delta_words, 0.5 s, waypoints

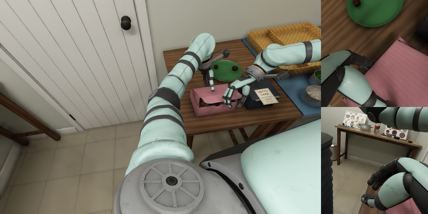R 226 483 350, -17 80 -58, -98 -18 3, 17, tips 13 24 104, 18 54 105, 4 54 105. L 173 527 485, 21 76 -62, -5 -63 -78, 81, tips 13 8 104, 18 -89 104, 3 -89 105. Base. Camera 614, -8 80 60, 100 9 0

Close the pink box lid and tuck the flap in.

R left 1 down 30 away 5 tipaway 9 cw 2 open 1t501501500i500500500m499500500 L down 1 tipaway 0 close 9t500500500i500503501m500502501 B500500500
